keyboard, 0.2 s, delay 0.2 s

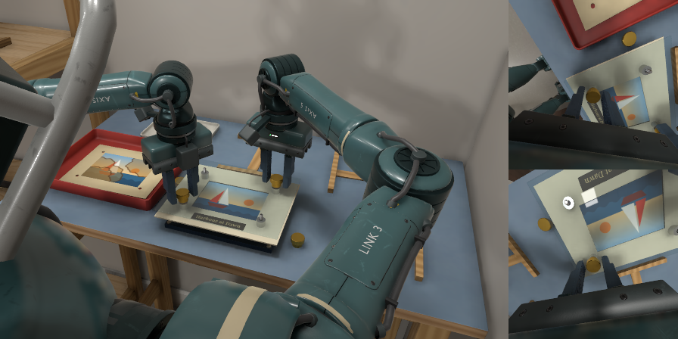R 52 476 661, 1 100 1, -90 1 44, 32. L -121 476 612, 0 100 0, 81 0 59, 32. Base. Camera 546, 1 57 82, 100 -2 0

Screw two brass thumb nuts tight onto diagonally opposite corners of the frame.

R> q8 x10 L> q8 x9
